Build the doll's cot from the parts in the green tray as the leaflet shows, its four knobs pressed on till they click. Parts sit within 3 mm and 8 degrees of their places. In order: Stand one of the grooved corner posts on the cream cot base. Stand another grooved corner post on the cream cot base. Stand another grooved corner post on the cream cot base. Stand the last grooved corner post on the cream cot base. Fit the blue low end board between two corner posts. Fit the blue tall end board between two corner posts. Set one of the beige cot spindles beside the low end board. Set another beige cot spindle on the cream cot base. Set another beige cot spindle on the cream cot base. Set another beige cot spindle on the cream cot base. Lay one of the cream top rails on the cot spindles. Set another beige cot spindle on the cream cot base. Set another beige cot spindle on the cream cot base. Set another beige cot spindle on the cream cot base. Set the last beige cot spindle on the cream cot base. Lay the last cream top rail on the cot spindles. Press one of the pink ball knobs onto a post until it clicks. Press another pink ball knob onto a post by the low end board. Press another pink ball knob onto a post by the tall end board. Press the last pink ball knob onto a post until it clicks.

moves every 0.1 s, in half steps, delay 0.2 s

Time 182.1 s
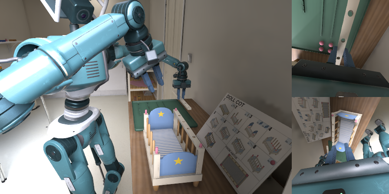C521 R509536372535586537423549459026e443523307 L556601512500600500599500514021e496522549

R532412433511502468500 L457452410
R530416435511502470500 L455460406
R528420439511502472500e478490495 L453468402e527478471
R524434451509502476500 L451476402e533478461
R517454465507500482500 L451482402e538480451
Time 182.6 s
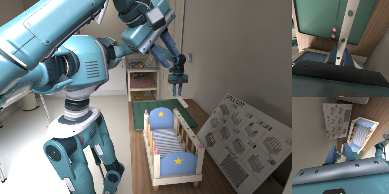C521 R518511353559567545441574467026e433521304 L544587485500600500599500514021e501517544

R511474480504500490500 L452488400
R504488492 L452492400
L452496400
L452498400
L450498400
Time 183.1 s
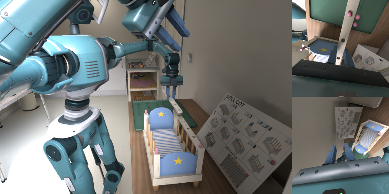C521 R520504348565560547448580470026e432520304 L532584462500600501599500514021e509513533

L450498400e533488411
L452498400
L451498402
L452500400
L452498400
